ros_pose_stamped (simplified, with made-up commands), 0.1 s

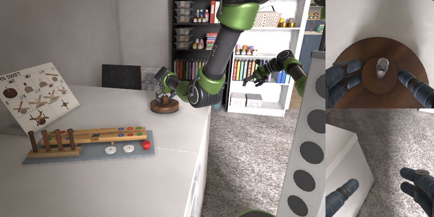R 482 -330 146, 68 -18 -71, -26 -97 0, 59, tips 0 -39 145, 12 37 146, -12 37 146. L 718 103 66, 65 -5 -76, -10 -100 -2, 53, tips 0 35 145, 12 -34 147, -12 -34 147. Base. Camera -390 728 511, 81 -45 -37, -49 -87 -1
right_pose: {position: {x: 0.4819, y: -0.3296, z: 0.1460}, orientation: {x: 0.916, y: -0.121, z: 0.380, w: 0.050}}
right_gripper: {position: 0.0594}
right_thumb: {thumb_x: 0.0000, thumb_y: -0.0391, thumb_z: 0.1452}
right_index: {index_x: 0.0115, index_y: 0.0374, index_z: 0.1464}
right_middle: {middle_x: -0.0115, middle_y: 0.0374, middle_z: 0.1464}
left_pose: {position: {x: 0.7181, y: 0.1035, z: 0.0659}, orientation: {x: 0.936, y: -0.049, z: 0.349, w: 0.009}}
left_gripper: {position: 0.0526}
left_thumb: {thumb_x: 0.0000, thumb_y: 0.0354, thumb_z: 0.1454}
left_index: {index_x: 0.0115, index_y: -0.0343, index_z: 0.1466}
left_middle: {middle_x: -0.0115, middle_y: -0.0343, middle_z: 0.1468}
base: {forward: 0.0000, left: 0.0000, turn_left: 0.000}

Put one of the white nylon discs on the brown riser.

right_pose: {position: {x: 0.4818, y: -0.3297, z: 0.1460}, orientation: {x: 0.915, y: -0.121, z: 0.381, w: 0.049}}
right_gripper: {position: 0.0601}
right_thumb: {thumb_x: 0.0000, thumb_y: -0.0394, thumb_z: 0.1450}
right_index: {index_x: 0.0115, index_y: 0.0378, index_z: 0.1464}
right_middle: {middle_x: -0.0115, middle_y: 0.0378, middle_z: 0.1464}
left_pose: {position: {x: 0.7098, y: 0.1046, z: 0.0750}, orientation: {x: 0.936, y: -0.049, z: 0.349, w: 0.009}}
left_gripper: {position: 0.0530}
left_thumb: {thumb_x: 0.0000, thumb_y: 0.0356, thumb_z: 0.1454}
left_index: {index_x: 0.0115, index_y: -0.0344, index_z: 0.1466}
left_middle: {middle_x: -0.0115, middle_y: -0.0347, middle_z: 0.1468}
base: {forward: 0.0001, left: 0.0000, turn_left: 0.000}
